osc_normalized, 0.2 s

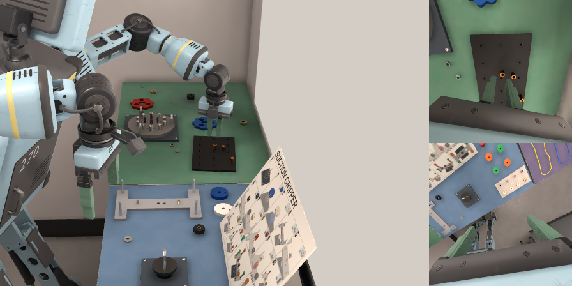R 436 -345 390, 0 0 -100, 0 -100 0, 110. L 472 524 76, -1 1 -100, 100 -2 -1, 20. Base. Camera 833 -1208 1047, -18 85 -50, 97 23 4

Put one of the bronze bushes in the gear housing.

[0.000, 0.000, 0.000, 0.000, 0.000, 0.000, -1.00, 0.014, -0.001, -0.097, -0.007, 0.000, 0.011, 0.63, 0.000, 0.000, 0.000]
